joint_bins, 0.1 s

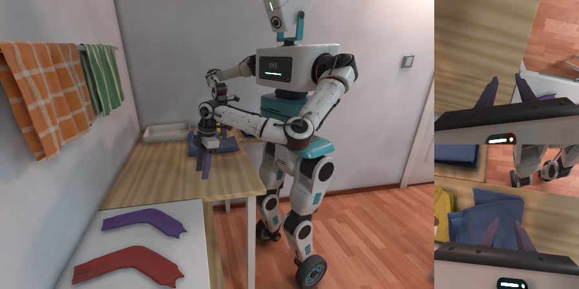R joints 60 65 -81 139 70 -93 94, 262 -255 871, -7 -9 -99, 34 93 -11, 43. L joints 57 16 -60 84 53 -93 54, 528 49 871, 14 -12 -98, 2 99 -12, 49. Torso joints 398. Base. Camera 805 778 1322, -40 -83 -40, -89 46 -6

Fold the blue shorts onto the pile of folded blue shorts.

128 117 126 127 126 121 137 92 130 119 129 115 128 130 132 98 128 128 128 128
